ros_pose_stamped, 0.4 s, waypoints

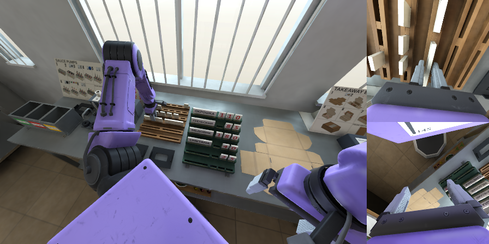R 258 -75 381, 0 0 -100, 0 100 0, 94. L 374 584 48, 0 0 -100, -86 -52 0, 22. Base. Head 43 51. Camera 105 52 695, 46 43 -78, 68 -73 0
right_pose: {position: {x: 0.2576, y: -0.0754, z: 0.3811}, orientation: {x: 0.000, y: -1.000, z: -0.001, w: 0.001}}
right_gripper: {position: 0.0940}
left_pose: {position: {x: 0.3741, y: 0.5837, z: 0.0484}, orientation: {x: 0.871, y: -0.491, z: 0.000, w: 0.001}}
left_gripper: {position: 0.0218}
base: {forward: 0.0000, left: 0.0000, turn_left: 0.000}
head: {pan: 0.753, tilt: 0.892}

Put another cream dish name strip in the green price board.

right_pose: {position: {x: 0.2577, y: -0.0752, z: 0.3810}, orientation: {x: 0.000, y: -1.000, z: 0.000, w: 0.001}}
left_pose: {position: {x: 0.3742, y: 0.5839, z: 0.0481}, orientation: {x: 0.871, y: -0.491, z: 0.000, w: 0.001}}
left_gripper: {position: 0.0000}
base: {forward: 0.0000, left: -0.0001, turn_left: 0.000}
